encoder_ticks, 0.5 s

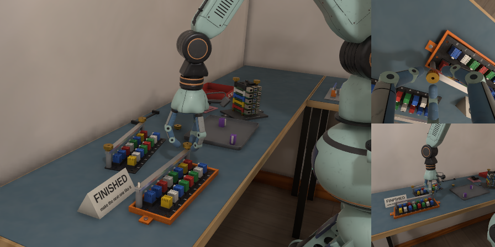R joints -34 29 113 -8 31 -51, 360 254 76, 0 1 -100, -3 100 1, 37, tips 0 -27 147, 23 13 146, -23 13 146. Torso joints 275. Base. Camera -42 1105 465, 41 -85 -34, -89 -45 5
1666,2373,3338,1957,2404,1463,37,0,-27,147,23,13,146,-23,13,146,275,0,0,2048

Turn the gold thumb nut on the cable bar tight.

1665,2374,3336,1957,2406,692,38,0,-28,146,23,13,147,-23,13,146,275,0,0,2048
